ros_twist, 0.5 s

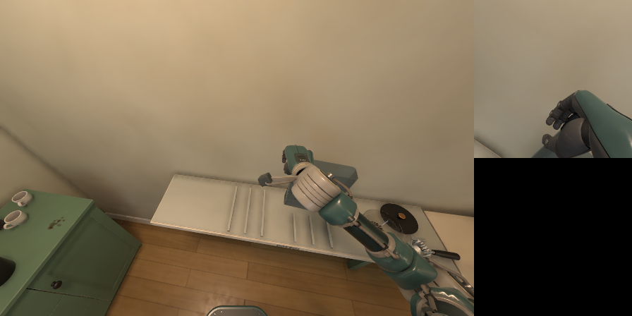R 512 -167 1165, 43 -4 -90, 90 -8 44, 15, tips 15 32 125, 21 61 126, 4 62 125, -12 63 122, -28 65 109. Base. Head 0 47. Camera 134 -5 1606, 68 0 -73, 0 -100 0

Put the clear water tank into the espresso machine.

twist: {linear: {x: -0.001, y: 0.000, z: 0.000}, angular: {x: 0.00, y: 0.00, z: 0.00}}
gripper: {position: 0.015}
thumb: {thumb_x: 0.000, thumb_y: 0.000, thumb_z: 0.000}
index: {index_x: 0.000, index_y: 0.000, index_z: 0.000}
middle: {middle_x: 0.000, middle_y: 0.000, middle_z: 0.000}
ring: {ring_x: 0.000, ring_y: 0.000, ring_z: 0.000}
little: {little_x: 0.000, little_y: 0.000, little_z: 0.000}
cmd_vel: {linear: {x: 0.065, y: -0.151}, angular: {z: -0.280}}
head: {pan: 0.00, tilt: 0.00}
